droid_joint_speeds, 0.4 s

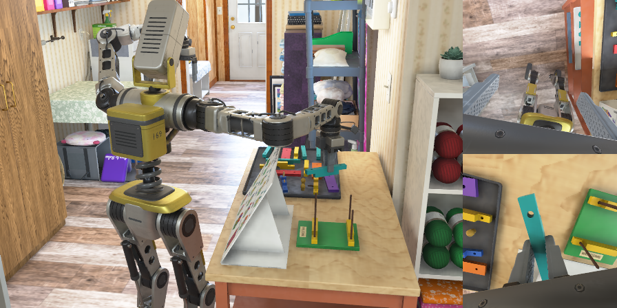R joints 84 110 -83 103 -88 91 34, 252 -561 169, 0 0 -100, -65 -76 0, 17. L joints 142 32 -110 95 -47 97 -122, 381 133 404, 0 0 -100, 0 -100 0, 110. Torso joints 467. Base. Camera -1282 -1118 797, 80 49 -34, 52 -86 -3

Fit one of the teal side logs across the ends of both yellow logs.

[-0.01, 0.49, -0.06, -0.19, 0.04, -0.05, 0.23, 1.00, 0.00, 0.00, 0.00, 0.00, 0.00, 0.00, 0.00, 0.00, -0.001, 0.000, 0.000, 0.000]
